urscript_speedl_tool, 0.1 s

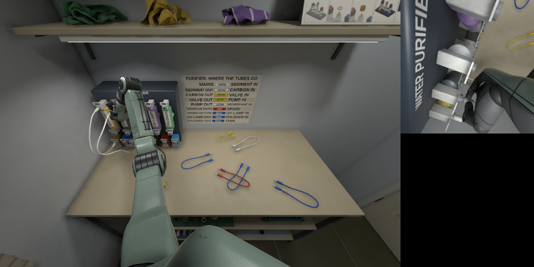R -479 416 629, -94 20 29, 17 98 -12, 0, tips 18 44 128, 25 68 131, 8 54 75, -14 52 68. Base. Head -63 43. Camera 758, 0 68 73, 100 0 0

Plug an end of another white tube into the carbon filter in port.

speedl(in_tool([0.005, 0.009, 0.003, 0.00, 0.00, 0.00]), a=5)
rq_move(255)
set_thumb([-0.030, -0.096, 0.055])
set_index([-0.017, 0.095, 0.060])
set_middle([0.000, 0.000, 0.000])
set_ring([0.000, 0.000, 0.000])
set_base([0.000, 0.000, 0.00])
set_head([0.00, 0.00])
